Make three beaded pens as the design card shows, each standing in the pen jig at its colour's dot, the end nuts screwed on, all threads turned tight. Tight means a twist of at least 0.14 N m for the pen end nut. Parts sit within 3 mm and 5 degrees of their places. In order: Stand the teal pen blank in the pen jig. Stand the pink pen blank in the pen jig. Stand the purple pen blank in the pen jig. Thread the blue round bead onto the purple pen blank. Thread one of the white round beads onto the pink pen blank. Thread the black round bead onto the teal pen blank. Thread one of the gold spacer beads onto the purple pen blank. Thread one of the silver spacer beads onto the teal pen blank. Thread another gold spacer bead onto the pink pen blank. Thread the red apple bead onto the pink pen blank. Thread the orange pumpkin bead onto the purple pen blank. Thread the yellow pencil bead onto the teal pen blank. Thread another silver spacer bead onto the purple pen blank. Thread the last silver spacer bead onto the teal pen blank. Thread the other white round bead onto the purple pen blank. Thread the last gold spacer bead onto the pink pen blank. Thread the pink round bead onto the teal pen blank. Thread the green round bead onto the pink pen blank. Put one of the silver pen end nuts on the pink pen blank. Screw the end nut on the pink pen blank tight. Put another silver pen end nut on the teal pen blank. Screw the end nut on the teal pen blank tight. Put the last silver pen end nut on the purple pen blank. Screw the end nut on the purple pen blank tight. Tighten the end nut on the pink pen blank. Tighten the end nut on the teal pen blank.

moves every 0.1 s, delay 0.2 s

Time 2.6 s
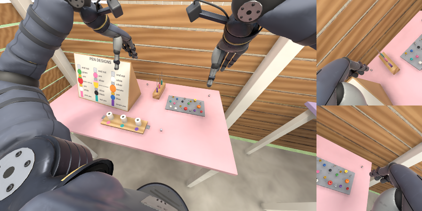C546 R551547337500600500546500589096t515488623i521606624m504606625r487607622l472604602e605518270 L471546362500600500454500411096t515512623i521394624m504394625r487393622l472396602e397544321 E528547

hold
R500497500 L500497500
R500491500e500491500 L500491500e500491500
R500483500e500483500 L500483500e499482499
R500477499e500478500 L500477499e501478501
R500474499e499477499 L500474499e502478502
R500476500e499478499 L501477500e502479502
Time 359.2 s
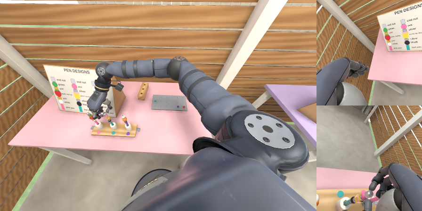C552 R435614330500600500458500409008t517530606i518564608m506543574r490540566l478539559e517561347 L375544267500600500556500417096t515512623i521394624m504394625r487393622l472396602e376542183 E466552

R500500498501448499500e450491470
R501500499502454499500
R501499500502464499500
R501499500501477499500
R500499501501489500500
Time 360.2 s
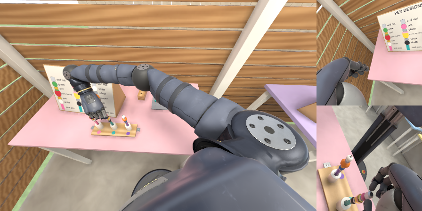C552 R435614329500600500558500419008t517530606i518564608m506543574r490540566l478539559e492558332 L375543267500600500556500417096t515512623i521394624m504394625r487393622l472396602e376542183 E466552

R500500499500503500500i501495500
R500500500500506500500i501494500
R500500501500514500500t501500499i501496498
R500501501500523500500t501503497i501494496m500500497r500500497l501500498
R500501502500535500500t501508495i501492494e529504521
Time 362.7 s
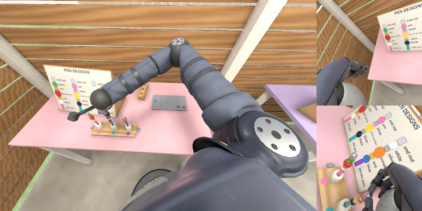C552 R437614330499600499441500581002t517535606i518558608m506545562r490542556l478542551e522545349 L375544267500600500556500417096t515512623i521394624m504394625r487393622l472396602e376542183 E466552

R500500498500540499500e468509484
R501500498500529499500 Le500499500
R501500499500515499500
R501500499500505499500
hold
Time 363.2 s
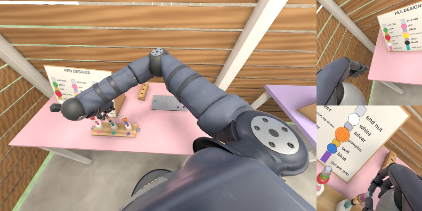C552 R437614329500600500510500600002t517535606i518558608m506545562r490542556l478542551e504550341 L375544267500600500556500417096t515512623i521394624m504394625r487393622l472396602e376542183 E466552

hold
Rt501506497i501494497r500501500
R500500500500497500500t500502499i500498499r500501500
R500500500500488500500t500499500i500501500r500499500
R500500501500478500500t500498500i500502500r500499500
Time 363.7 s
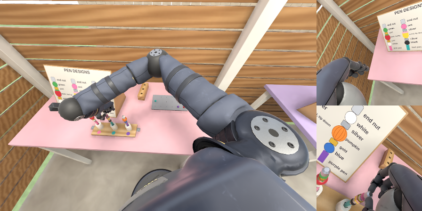C552 R437614329500600500509500600002t517534606i518558608m506545562r490543556l478542551e504550341 L375544267500600500556500417096t515512623i521394624m504394625r487393622l472396602e376542183 E466552

R500500502499465500500t500496501i499503500e525489513
R500500502499455500500i500503500
R500499501500449500500t500498500e541489517
R500500501500447500500i500502500m500499505r500500503l501498502
R500500501499447501500m500498507r500499503l500499503e541493512
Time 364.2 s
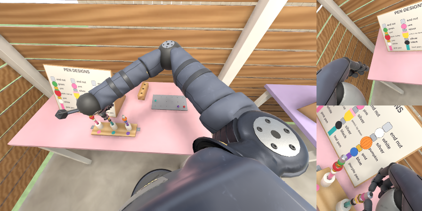C552 R436614330501600500445501583008t517530606i518562608m506545562r490542556l478542551e518544348 L375543267500600500556500417096t515512623i521394624m504394625r487393622l472396602e376542183 E466552

R500500500499449501500m500499508r500499507l501498506
R499499500499456501500m500499507l500499503e522489504
R499500501499464501500m500500505
R498500501499467500500r500500502l500500502
R498499501499469500500r500500502
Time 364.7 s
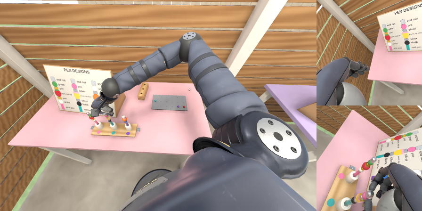C552 R436614330501600500402501519008t517530606i518564608m506543572r490540563l478540556e531541351 L375543267500600500556500417096t515512623i521394624m504394625r487393622l472396602e376542183 E466552

R498499501500469501500r500500502
R499500500500469501500r500500502l501500502e503531503
R499500499500467501500e497545501
R499500500500461500500
R499501499500455500500
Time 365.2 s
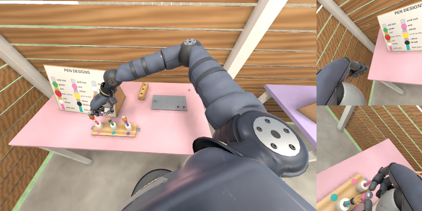C552 R435614330500600500407500463008t517530606i518564608m506543574r490540566l479540559e533546352 L375544267500600500556500417096t515512623i521394624m504394625r487393622l472396602e376543183 E466552

R498500498500451500500
R498500498500449500500
R499499498500448500500e450501481
R500500498500447500500
R500500499501448500500
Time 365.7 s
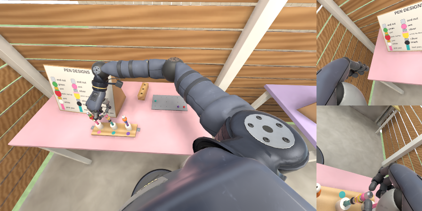C552 R435614329500600499467499405008t517530606i518564608m506543574r490540566l479540559e519561348 L375544267500600500556500417096t515512623i521394624m504394625r487393622l472396602e376542183 E466552

R500500499501450499500
R500499499501459499500t500500501e462491473
R500499499502470499500
R501499501502483500500
hold
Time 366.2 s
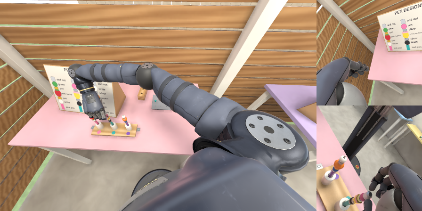C552 R435614328500600498549499413008t517530606i518564608m506543574r490540566l479540559e496559334 L375544267500600500556500417096t515512623i521394624m504394625r487393622l472396602e376542183 E466552

hold
hold
Rt500504500i500496500
R499500500t500505500i500495500
R500500500500503500500i500495500
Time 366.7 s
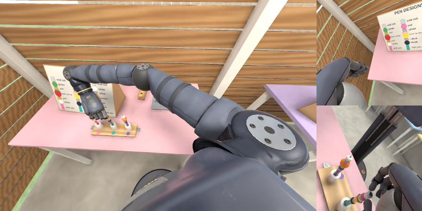C552 R435614328500600499558500418007t517531607i518563608m506543574r490540566l479540559e492558332 L375544267500600500556500417096t515512623i521394624m504394625r487393622l472396602e376542183 E466552

R500500501500506500500i501495500
R500500501500514500500t500499499i500498499
R500501501500523500500t501503497i501495497m500500498r500500498l500500498
R501501501500535500500t501507495i501492495m500500497r500500497e530505522
R501500502500545500500t502508496m500500497l501500497
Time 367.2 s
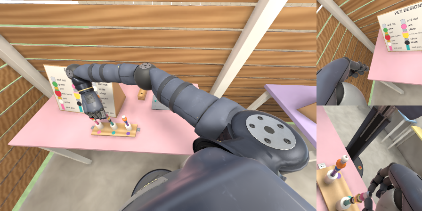C552 R434614329500600500545500411003t517533607i518559608m506543574r490540566l479540559e494558333 L375544267500600500556500417096t515512623i521394624m504394625r487393622l472396602e376542183 E466552

R501500502500550500500t502509496i502492496m500500497r500500497e549503528
R501500502500552501500m500500497r500500497l501501498
R501499502500552501500m500500497l500500498e552497522
R502500502500551501500i501491496m500500497r500500497l500500498
R502500501500548501500e539485513
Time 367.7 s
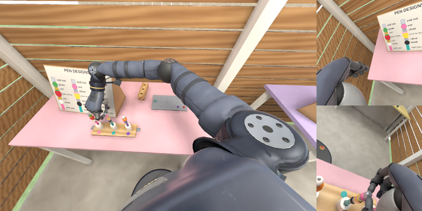C552 R434615330501600500462501407001t517535606i519558607m506544569r490540562l479540556e515561346 L375544267500600500556500417096t515512623i521394624m504394625r487393622l472396602e376543183 E466552

R502500500500544501500m500500497r500501497l500501498e528475509
R501500501500540501500
R501500501500535501500e511471502
R501500500500532500500m500501498r500501498l500501498e502468499
R502500500500531500500
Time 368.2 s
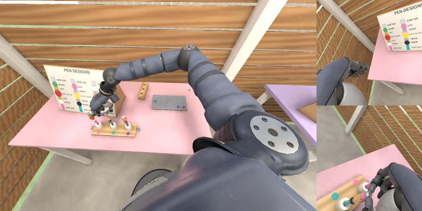C552 R435614330500600500405500470001t517535606i519558608m506544565r490541558l479541553e534548352 L375544267500600500556500417096t515512623i521394624m504394625r487393622l472396602e376542183 E466552

R502500500500531500500
R501500499500532500500m500501499r500501499
R501500500500534500500e489500498
R501500500500540500500
R500500499500548500500e472506494
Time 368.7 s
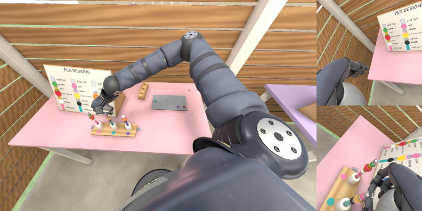C552 R436614330500600500402500521002t517535606i519558608m506545563r490542556l478542551e533540352 L375543267500600500556500417096t515512623i521394624m504394625r487393622l472396602e376542183 E466552

R500500498500552500500
R500500499500552500500e458505486
R500500499501552499500
R501500498501550499500e458506481
R501500498500542499500
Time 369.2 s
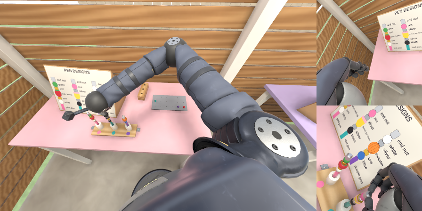C552 R436614330499600500463500593002t517535606i519558608m506545563r490542556l478542551e514544346 L375544267500600500556500417096t515512623i521394624m504394625r487393622l472396602e376542183 E466552

R501500499500532499500
R500500499500518499500
hold
hold
hold
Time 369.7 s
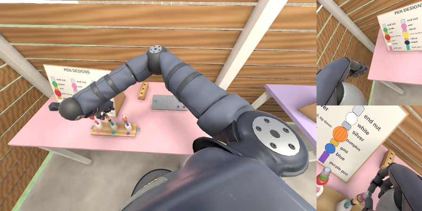C552 R437614329500600500510500600002t517535606i519558608m506545563r490542556l478542551e503547341 L375543267500600500556500417096t515512623i521394624m504394625r487393622l472396602e376542183 E466552

Rt501507497i501493496
R500500500499498500500t500503499i500497499
R500500500499489500500t500499500i500501500
R501500501500478500500t500498500i500502500
R501500502500465500500t500496501i500503500e525489513
R500500502500454500500t500496500i500503500
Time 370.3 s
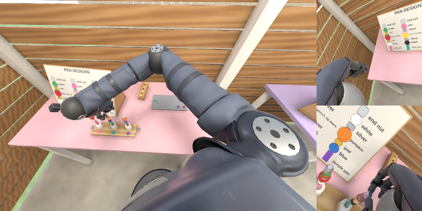C552 R437614329500600500493500600004t517533606i518559608m506545563r490542556l478542551e507546343 L375543267500600500556500417096t515512623i521394624m504394625r487393622l472396602e376542183 E466552

R500500501500449500500i500503500
R500500501500448500500t500500499i499503500m500499505r500498503l500499501e542494515
R499500501499448500500t500501500m500499506r500498506l501498505
R499500500499449500500m500500506r500500505l500499504e533490508
R499500501499456501500m500500506r500500503l500499503e520486503
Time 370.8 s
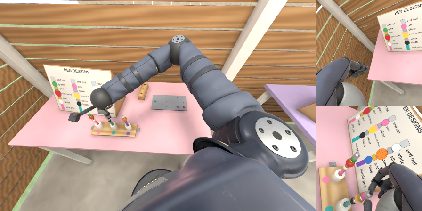C552 R436614330501600500423501564009t517530606i518563608m506545565r490541558l478541551e522542349 L375543267500600500556500417096t515512623i521394624m504394625r487393622l472396602e376542183 E466552

R499499501499464501500m500499505r500500502l501498503
R499499501499468501500m500500502l501498503
R498499501499470501500m500500502r500500502
R498500501500471501500m500500502r500500502
R498500500500470500500m500500502l500501501e504534504
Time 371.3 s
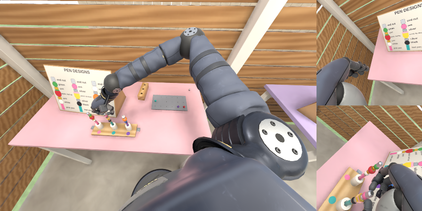C552 R436614330501600500400501497008t517531606i518564608m506544572r490541563l479538557e532538351 L375544267500600500556500417096t515512623i521394624m504394625r487393622l472396602e376542183 E466552

R499500500500468500500m500500501r500500502e502549502
R500500500500462500500l500501501e493553498
R499500500500457500500
R499501498500452500500l500500501
R498500498500449500500
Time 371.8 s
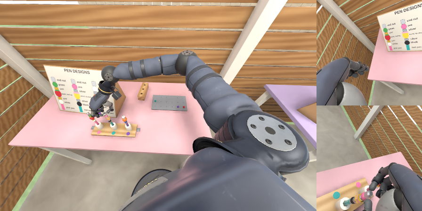C552 R435614330501600500426501433008t517531606i518564608m506544574r490541566l479539559e529559351 L375544267500600500556500417096t515512623i521394624m504394625r487393622l472396602e376542183 E466552

R498500498500447500500
R499500498500447500500e447494477
R500500498501448500500
R500499499501449500500e451490470
R500499499501457499500
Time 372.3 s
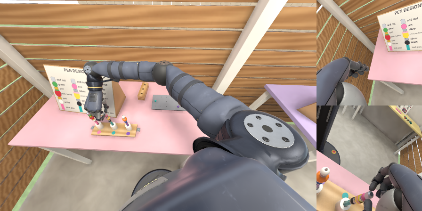C552 R435614329500600499502499400008t517531606i518564608m506544574r490541566l479539560e510561343 L375544267500600500556500417096t515512623i521394624m504394625r487393622l472396602e376542183 E466552

R500499499502467499500
R501500500502481499500
hold
R500500502501499500500
hold
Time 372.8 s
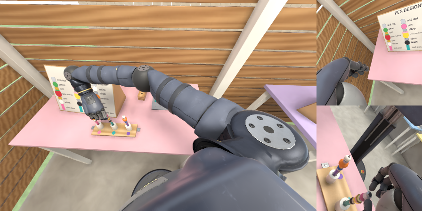C552 R435615328500600499558499418008t517531606i518564608m506544574r490541566l479539560e493559332 L375544267500600500556500417096t515512623i521394624m504394625r487393622l472396602e376543183 E466552

hold
R500500499t500502500i500497499
Rt500505500i501494499
R500500500500503500500
R500500500500506500500i500495500
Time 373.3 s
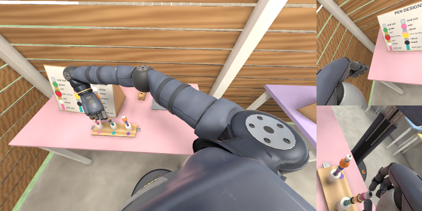C552 R435615328500600500558500418005t517532606i518562608m507544574r490541566l479539560e492559331 L375544267500600500556500417096t515512623i521394624m504394625r487393622l472396602e376543183 E466552

R500500500500514500500t500498499i500499499e510499509
R500500501500523500500t501502498i501496498m500500498r500500498l500500498
R501500502500535500500t501506496i501493496m500500497r500500497l501500497
R501500502500545501500t501508496m500500497e542504529
R501500503500550501500t501506497i501495497m500500497r500500497l501501497
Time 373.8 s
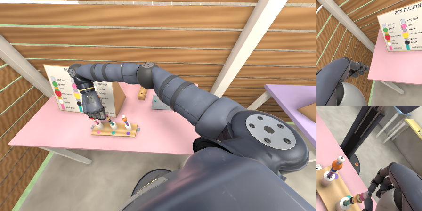C552 R434614329501600500534500406003t517534606i519558607m507544573r490541565l479539559e496558335 L375544267500600500556500417096t515512623i521394624m504394625r487393622l472396602e376542183 E466552

R501500502500552500500t501506497i501494497m500500497r499500497
R501500502500552501500m500500497l500500498e551500521
R502500502500551501500t501508497i501492497m500500497r500500497l500500498
R502500501500548501500m500500497l500500498e541485513
R502500500500544501500e528475509
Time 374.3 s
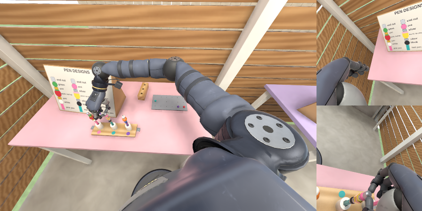C552 R435615330501600501438501422001t517535605i518558607m507544568r490540560l479540555e525560350 L375544267500600500556500417096t515512623i521394624m504394625r487393622l472396602e376543183 E466552

R502500501500540501500t502509496i502492496m500500497r500501497l500501498
R501500501500535501500
R501500500500532501500e504471500
R502501500500532500500t502508497i501492496m500501498r499501499l500501499e498471498
R502501499500533499500
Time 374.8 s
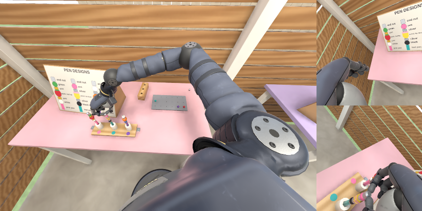C552 R435614330500600500402500481001t517535606i520558608m507544564r490541557l478541552e534546352 L375544267500600500556500417096t515512623i521394624m504394625r487393622l472396602e376542183 E466552

R502501499500534499500t502508496i501491495r499501499
R501501500500536500500r500501499
R501501500500542500500e480505496
R501501499500549500500
R500501498501552500500e461505489
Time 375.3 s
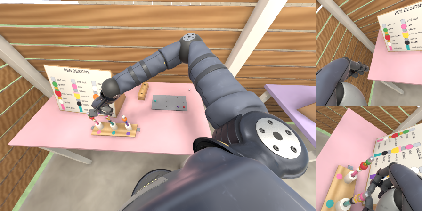C552 R436614330500600499407501537001t517535606i519557608m507545562r490542556l478542551e532542351 L375544267500600500556500417096t515512623i521394624m504394625r487393622l472396602e376542183 E466552

R500501499501552499500
R500500499500552499500
R501500498500550499500e460510482
R501500498501540499500
R501500498501529498500
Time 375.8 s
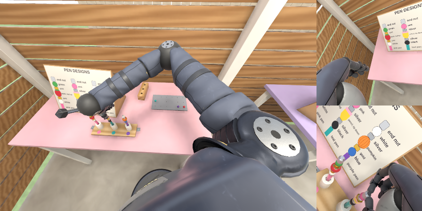C552 R437614330499600499483501599001t517535606i519557608m507545562r490543556l478542551e510546344 L375544267500600500556500417096t515512623i521394624m504394625r487393622l472396602e376542183 E466552

R500500499500516499500
hold
hold
Rt503508497
Rt501504499i500496498
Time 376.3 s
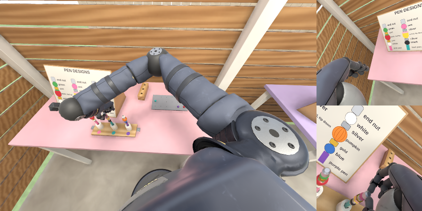C552 R437614329499600500510500599001t517535606i519557608m507545562r490543556l478542551e504549341 L375544267500600500556500417096t515512623i521394624m504394625r487393622l472396602e376542183 E466552

R500500500500498499500t500499500i500501500
R500501500500489499500t500498500i500502500
R500501500499477500500t500497501i500503500e516492509
R500500501499464500500t500496500i500504500
R500499502500455500500
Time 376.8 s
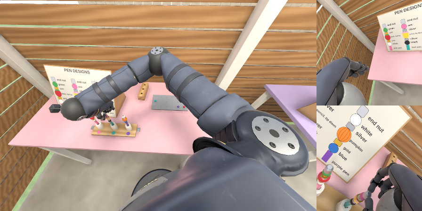C552 R437614329500600500499500600004t517534606i519559608m507545562r490543556l478542551e505548342 L375544267500600500556500417096t515512623i521394624m504394625r487393622l472396602e376542183 E466552

R500500501500450500500i500503500m500500501r500500501l500500501e540492517
R500500501499448500500i499502500m500499505r500500503l500500503
R500500501499447501500t501500501m500499506r500497505l500499503e541492512
R499500501499449501500m500500506r500498506l501498506
R499499500499456501500m500500506r500499503l501499503e520487503
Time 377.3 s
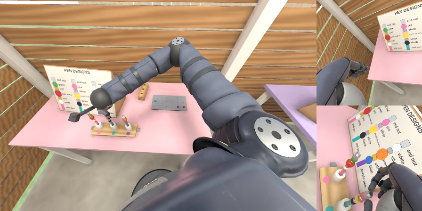C552 R436615330501600500417501556009t517530606i518564608m507544566r490542559l478541553e526543350 L375544267500600500556500417096t515512623i521394624m504394625r487393622l472396602e376542183 E466552

R499499500499464501500m500500505r500500502l500500503
R499499501500468501500m500499504r500500502l500500502
R498500501500469500500r500499503
R498499501500470500500r500500502
R498499500499470501500r500500502l501500501e501530503
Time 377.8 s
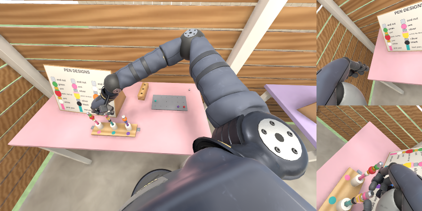C552 R436614330501600500400501491009t518530607i518564608m507543573r490540564l478540558e532539351 L375543267500600500556500417096t515512623i521394624m504394625r487393622l472396602e376542183 E466552

R499500500499468501500e501546502 Le500500500
R500501500500462500500l500499501
R499501499500456500500
R498500498500451500500
R498500498500448500500
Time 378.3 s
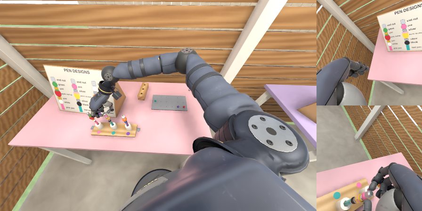C552 R435614330500600500427500432009t518530607i518564608m507543574r490540566l478539560e528557351 L375544267500600500556500417096t515512623i521394624m504394625r487393622l472396602e376543183 E466552

R499500498500447500500
R499500498500448500500l501500500e448498476
R500500498501448500500
R500499499502449500500
R500500499501458499500
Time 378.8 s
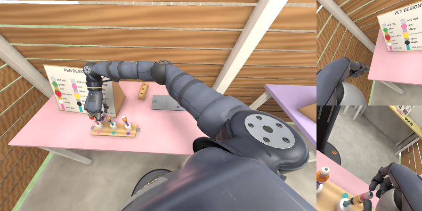C552 R434614329500600499503499400009t518530607i518564608m507543574r490540566l479539560e509561343 L375544267500600500556500417096t515512623i521394624m504394625r487393622l472396602e376543183 E466552

R500499500501469499500
R501500501502482499500e485493488
R501500501502493500500
hold
hold
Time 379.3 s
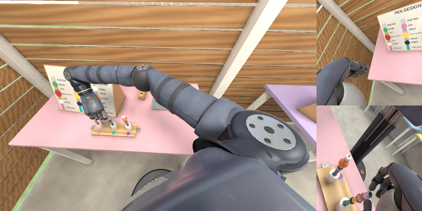C552 R435614328500600499558499418009t518530607i518564608m507543574r490540566l479539560e492558332 L375544267500600500556500417096t515512623i521394624m504394625r487393622l472396602e376543183 E466552

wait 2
Rt500505500i500495500
R500500500500501500500
R500500499500503500500i500495500
R500500499500506500500i501495500
R500500501500514500500t500500498i500497498
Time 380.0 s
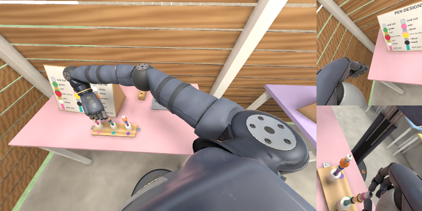C552 R435614328500600500558500418004t518533607i518561608m507543574r490540566l479539560e492558332 L375544267500600500556500417096t515512623i521394624m504394625r487393622l472396602e376543183 E466552

R500500502500523500500t501504496i501494496m500500497r500500497l500500498
R501500502500535500500t501508495i501493495
R501500502500545500500m500500497r500500497l501500497e541503528
R501500502500550501500t501509497i501492497m500500497r500500497l501501497
R501499502500551501500m500500497r500500497
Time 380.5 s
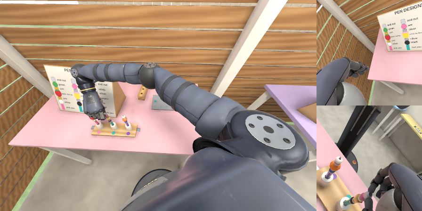C552 R434615329501600500526500404002t517534605i518558607m507543571r490540564l479539558e500560338 L375544267500600500556500417096t515512623i521394624m504394625r487393622l472396602e376543183 E466552

R501499502500552501500m500500497r500500497l500500498e551496522
R501500502500552501500t502508496m500500497r500500497l500500498
R502500502500548501500
R502500501500544501500m500500497r500501497l500501498e529474509
R501500501500540501500 Le500500499
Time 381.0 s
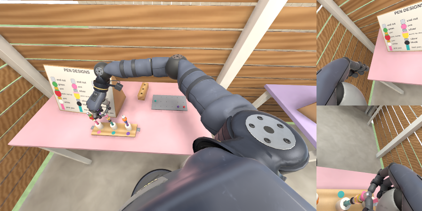C552 R435614330501600501438501422001t517534606i518558608m507543567r490540560l479539555e525558350 L375544267500600500556500417096t515512623i521394624m504394625r487393622l472396602e376543183 E466552

R501500500499535501500
R501500500499531500500m500501498r499501499l500501498
R502500500500531499500e497474497
R502501500500532499500
R501501500500532500500m500501499r500502499
